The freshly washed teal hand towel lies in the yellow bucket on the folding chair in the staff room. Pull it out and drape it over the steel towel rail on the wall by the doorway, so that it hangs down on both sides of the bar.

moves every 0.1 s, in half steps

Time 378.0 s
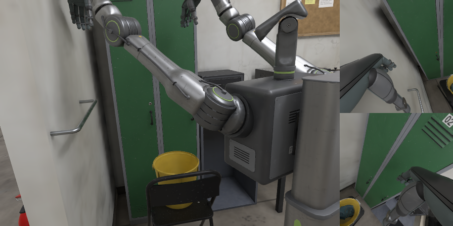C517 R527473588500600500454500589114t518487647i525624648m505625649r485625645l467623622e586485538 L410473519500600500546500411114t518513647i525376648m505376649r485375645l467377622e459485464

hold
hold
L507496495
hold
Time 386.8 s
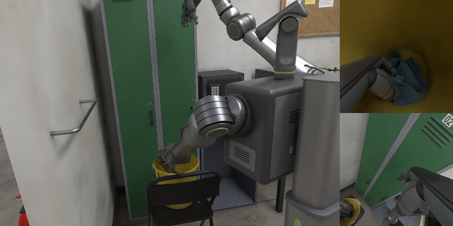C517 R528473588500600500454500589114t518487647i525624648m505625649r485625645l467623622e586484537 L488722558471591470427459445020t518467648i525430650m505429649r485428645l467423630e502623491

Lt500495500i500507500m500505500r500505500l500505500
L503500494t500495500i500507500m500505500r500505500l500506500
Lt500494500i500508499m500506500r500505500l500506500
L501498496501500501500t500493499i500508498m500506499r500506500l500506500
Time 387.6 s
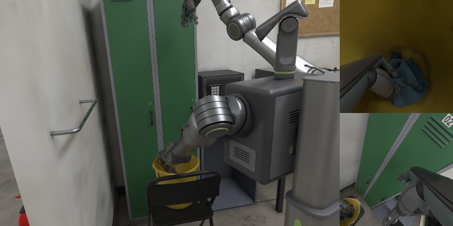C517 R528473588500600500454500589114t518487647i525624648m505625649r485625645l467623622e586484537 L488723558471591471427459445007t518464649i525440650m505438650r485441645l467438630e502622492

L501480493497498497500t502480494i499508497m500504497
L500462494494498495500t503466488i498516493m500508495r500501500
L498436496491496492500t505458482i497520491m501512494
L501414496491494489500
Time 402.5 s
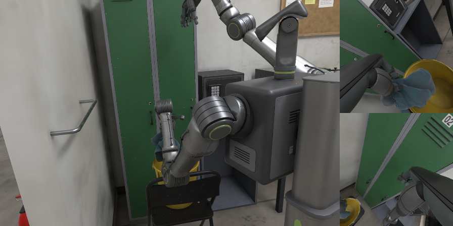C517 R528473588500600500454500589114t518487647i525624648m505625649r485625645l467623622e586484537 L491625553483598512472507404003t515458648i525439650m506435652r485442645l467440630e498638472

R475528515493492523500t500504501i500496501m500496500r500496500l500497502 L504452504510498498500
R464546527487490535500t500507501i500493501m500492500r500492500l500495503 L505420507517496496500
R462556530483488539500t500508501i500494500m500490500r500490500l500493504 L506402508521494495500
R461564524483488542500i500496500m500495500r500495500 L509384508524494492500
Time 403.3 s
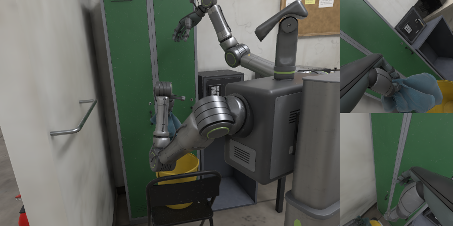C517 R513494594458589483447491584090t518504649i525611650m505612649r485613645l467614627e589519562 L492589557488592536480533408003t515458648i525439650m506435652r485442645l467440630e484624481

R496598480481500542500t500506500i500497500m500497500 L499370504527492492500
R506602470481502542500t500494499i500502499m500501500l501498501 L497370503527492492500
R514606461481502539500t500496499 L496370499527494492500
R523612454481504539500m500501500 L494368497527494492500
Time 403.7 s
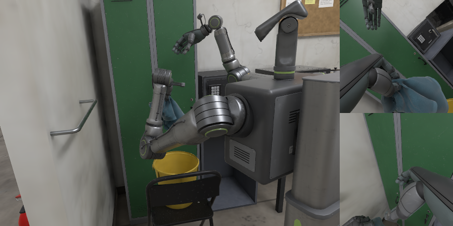C517 R513511589437574475451487586095t518500648i525612649m505613649r485613645l467613627e595549570 L491566558490586550486548414003t515457648i525439650m506434652r485442645l467440630e474611485

R530616446478504539500l500501500 L493370496527492492500
R537620439478506539500 L491370498527492492500
R544620434476506538500 L491370498525492490500
R549620431475506537500 L488370495525494490500
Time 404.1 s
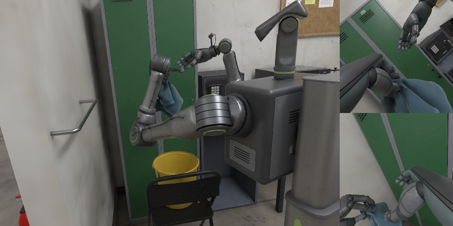C517 R518529580422556471458487590096t518499648i525613649m505613649r485613645l467614627e602582569 L490546559492579560492560420003t514457648i525439650m506434653r485442645l467440630e464596488

R552616428475506537500 L488372492525494490500
R555616425473506535500 L488382492525494490500
R555612425473506532500 L490394493522494491500
R553606430473506530500 L493416496517496494500
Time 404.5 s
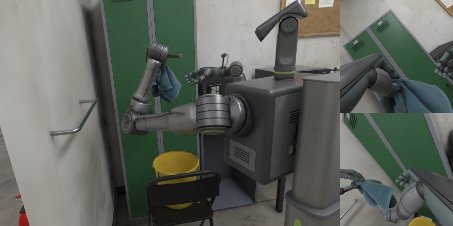C517 R527550566410531468465494593096t518499648i525613649m505613649r485613645l467614627e609614555 L487523558494570571499572430002t514457648i525439650m506434653r485442645l467440630e457581488

R549594434476506527500 L496436496513496495500
R540574447480504522500 L498464496508498497500
R531552460485504516500 L500482497
R519528477
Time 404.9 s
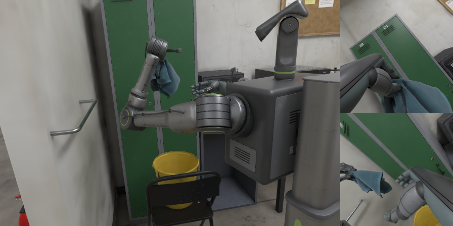C517 R534562558406515469468501595096t518499648i525613649m505613649r485613645l467614627e614635536 L487517558495567574502574433002t514457648i525439650m507434653r485442645l467440630e455576488

hold
hold
hold
hold
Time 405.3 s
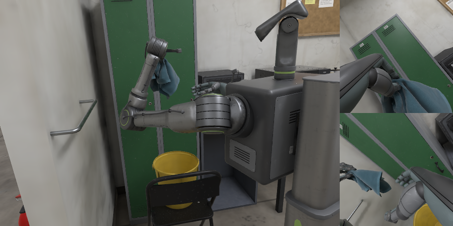C517 R534563557406514469468501595096t518499648i525613649m505613649r485613645l467614627e614637534 L487517558495567574502575433002t514457648i525439650m507434653r485442645l467440630e455576488

hold
L503498497
R503498497
L504498496
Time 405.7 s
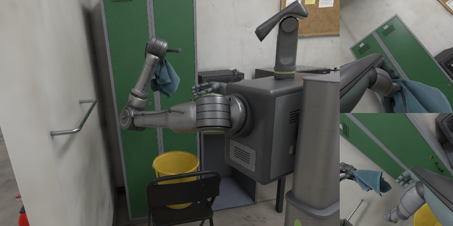C517 R534563557406515468468501595096t518499648i525613649m505613649r485613645l467614627e614637534 L487517558495567574502575433002t514457648i525439650m507434653r485442645l467440630e455576488

hold
R503498497
hold
hold
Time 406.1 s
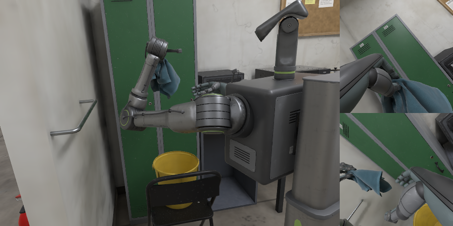C517 R534563557406515468468501595096t518499648i525613649m505613649r485613645l467614627e614637534 L487517558495567574502575433002t514456648i525439650m507434653r485442645l467440630e455576488

hold
hold
hold
hold
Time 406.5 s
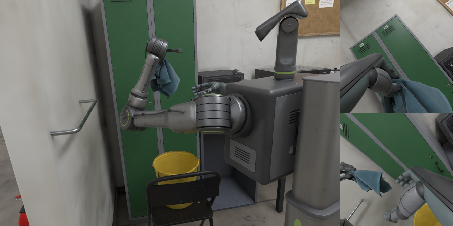C517 R534563557406515468468501595096t518499648i525613649m505613649r485613645l467614627e614637534 L487517558495567574502575433002t514457648i525439650m507434653r485442645l467440630e455576488

hold
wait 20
R486492503497496503500t500503500i500497500m500498500r500498500l500499501
R465488511496494504500t500507500i500494500m500495500r500495500l500496502
R440482518495488509500t500510500i500491500m500492500r500492500l500493503 L501498499
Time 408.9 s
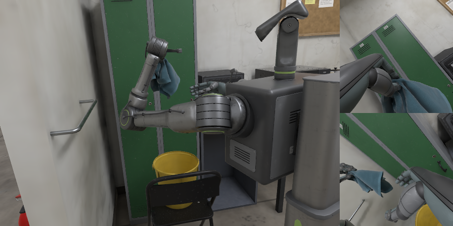C517 R531562558407513466466502594087t518504648i525608649m505609649r485610645l467611628e613637534 L487517558495567574502575433002t514457648i525439650m507434653r485442645l467440630e455576488

R420478522495486509500t500506500i500494500m500490500r500490500l500491502
R407478518495484512500t500506500i500494500m500495500r500495500l500492501
R403478509494484513500t500505500i500494500m500495500r500495500l500497500
R411486494495486512500i500497500m500499500r500496500l500499499
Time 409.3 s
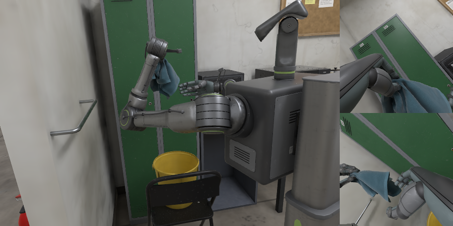C517 R515558561410505456456503590071t518511648i525600649m505601649r485602645l467602630e603633533 L487517558495567574502574433002t514457648i525439650m507434653r485442645l467440630e455576488

R423490484495490509500t501514499i500493500m500496499r500497500
R437494475497492506500t500501500i500499500m500498500
R445496471499494504500
R453498471499494504500
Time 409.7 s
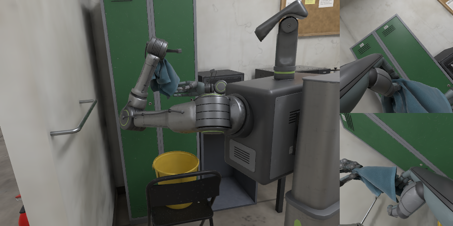C517 R503557556413501451451502587066t518514648i525598649m505599649r485600645l467601630e593631527 L487517558495567574502575433002t514457648i525439650m507434653r485442645l467440630e455576488

R462498476
R477498484499498501500
hold
hold
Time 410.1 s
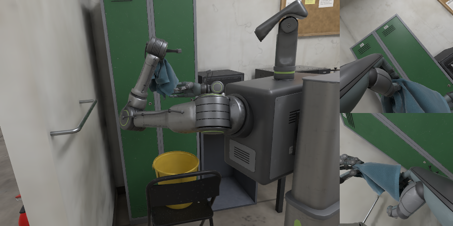C517 R498557554413500450450503586067t518513648i525598649m505599649r485600645l467601630e588630522 L487517558495567574502575433002t514457648i525439650m507434653r485442645l467440630e455576488

Rt500502500i500498500m500498500r500498500l500499500
Rt500505500i500495500m500495500r500495500l500496500
R504498498m500495500l500496500
Rt500505500i500495500m500495500r500495500l500496500
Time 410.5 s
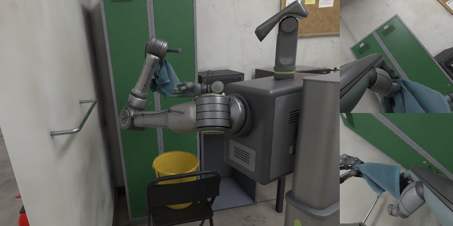C517 R499557554413500450450503587060t518517648i525594649m505595649r485596645l468598630e588630522 L487517558495567574502575433002t514457648i525439650m507434653r485442645l467440630e455576488

Rt500504500i500495500m500495500r500495500l500496500
Rt500504500i500495500m500495500r500495500l500496500
Rt500503500i500496500m500495500r500495500l500496500
Rt500503500i500496500m500495500r500495500l500496500
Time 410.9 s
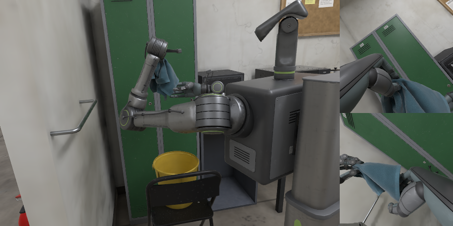C517 R499557554413500450450503587049t518521648i525589649m505589649r485590645l467593630e588630522 L487517558495567574502575433002t514457648i525439650m507434653r485442645l467440630e455576488

Rt500503500i500496500m500495500r500495500l500496500
Rt500504500i500496500m500495500r500495500l500496500
Rt500504500i500496500m500495500r500495500l500496500
Rt500504500i500496500m500495500r500495500l500496500
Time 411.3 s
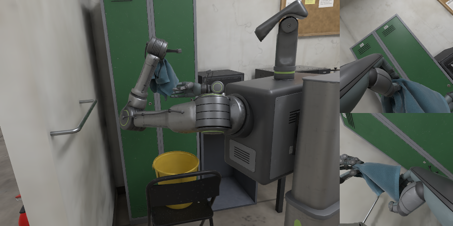C517 R499557554413500450450503587040t518525648i525584649m505582649r485583645l467588630e588630522 L487517558495567574502575433002t514457648i525439650m507434653r485442645l467440630e455576488

Rt500504500i500496500m500495500r500495500l500496500
Rt500504500i500496500m500495500r500495500l500495500
Rt500504500i500496500m500495500r500495500l500495500
Rt500504500i500496500m500495500r500495500l500495500
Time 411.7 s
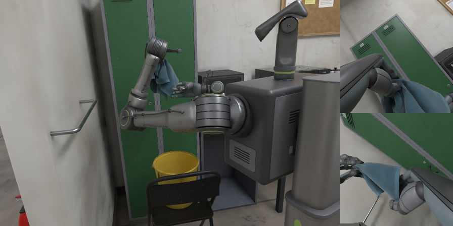C517 R499557554413500450450503587028t518531648i525578649m505575649r485576645l467581630e588630522 L487517558495567574502575433002t514457648i525439650m507434653r485442645l467440630e455576488

Rt499504500i500496500m500495500r500495500l500495500
Rt499504500i500496500m500495500r500495500l500495500
Rt500504500i500496500m500495500r500495500l500494500
Rt500504500i500496500m500495500r500495500l500494500
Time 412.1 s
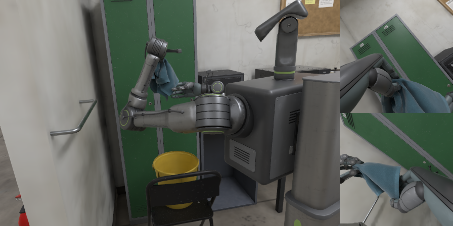C517 R499557554413500450450503587018t518535648i525573649m505569649r485570645l467574630e588630522 L487517558495567574502575433002t514457648i525439650m507434653r485442645l467440630e455576488

Rt500505500i500496500m500495500r500495500l500494500
Rt500505500i500496500m500495500r500495500l500494500
Rt500505500i500495500m500495500r500495500l500494500
Rt500505500i500495500m500495500r500495500l500494500
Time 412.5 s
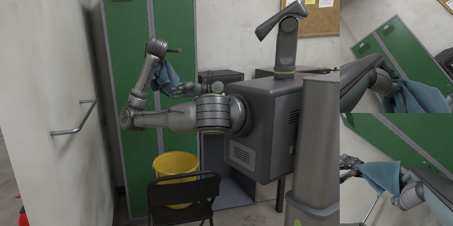C517 R499557554413500450450503587006t518541648i525568649m505563649r485564645l467567630e588630522 L487517558495567574502575433002t514457648i525439650m507434653r485442645l467440630e455576488

Rt500505500i500495500m500495500r500495500l501494500
Rt500505500i500495500m500495500r500495500l501494500
Rt500505500i500495500
Rt500507500i500494500
